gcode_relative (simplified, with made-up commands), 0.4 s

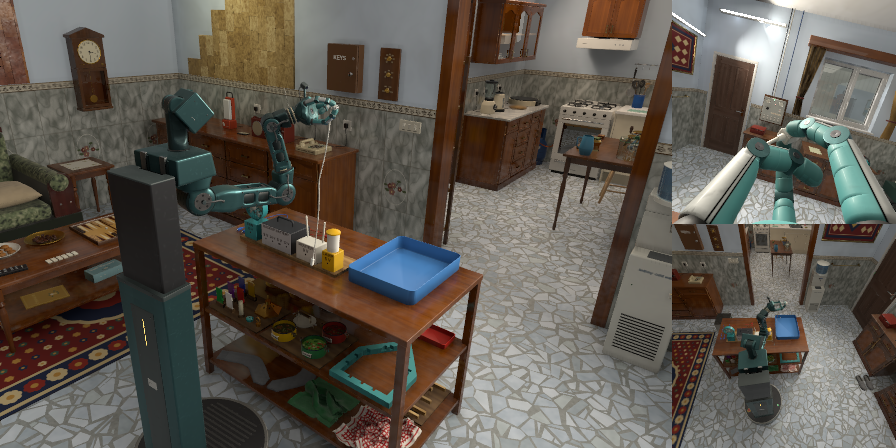R 453 -296 765, 7 -97 25, -96 -13 -25, 20, tips 0 30 107, 11 6 149, -11 6 150. Base. Camera -939 -1239 1040, 77 51 -39, 56 -83 3

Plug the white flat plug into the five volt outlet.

G91 G1 X0.0 Y0.0 Z0.0 A0.0 B0.0 C0.0 S22.7
